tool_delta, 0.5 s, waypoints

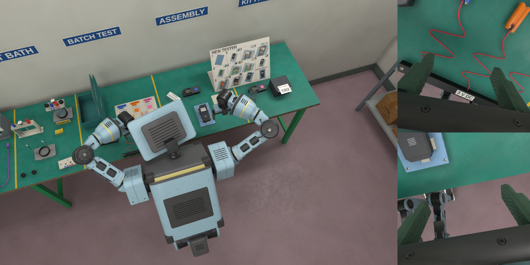R 124 1591 935, -1 100 0, 95 1 30, 100. L -436 1649 836, -2 100 3, 84 0 54, 80. Base. Camera 1733, -1 89 46, 100 1 0

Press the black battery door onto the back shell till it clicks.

done
